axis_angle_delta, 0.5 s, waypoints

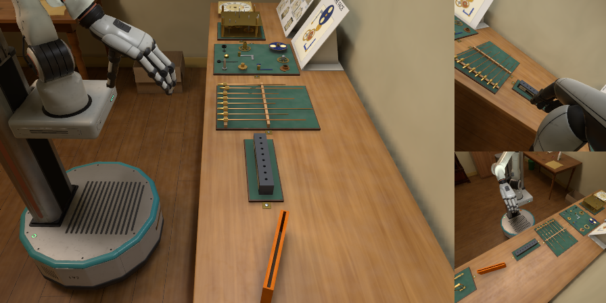R 402 -210 251, 0 0 -100, 100 0 0, 136, tips 21 -15 175, 30 148 177, 6 149 178, -18 150 173, -40 147 146. Base. Camera 644 -1034 743, 0 74 -67, 100 1 1

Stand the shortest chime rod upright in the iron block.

position: 0.2 -0.2 -0.1; rotation: 0.72 0.69 0.05 0.2; thumb: 0.0 0.0 0.0
base: 7.4 -8.1 0.0
